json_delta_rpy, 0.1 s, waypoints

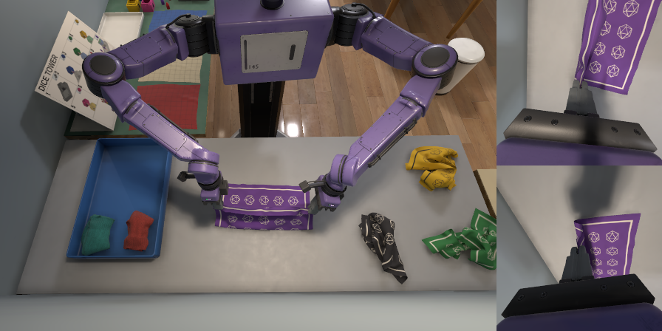R 533 -212 925, 27 7 -96, -96 14 -26, 2. L 575 92 923, 23 -26 -94, -96 10 -26, 3. Base. Camera 784 -126 1757, -42 2 -91, 9 100 -1

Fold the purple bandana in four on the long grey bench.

{"right": {"position": {"x": -19.7, "y": 0.9, "z": -14.3}, "rotation": {"roll": -0.2, "pitch": -3.0, "yaw": 0.0}, "grip": 0.00}, "left": {"position": {"x": -20.3, "y": 1.7, "z": -14.6}, "rotation": {"roll": 0.0, "pitch": 0.1, "yaw": 0.0}, "grip": 0.04}}
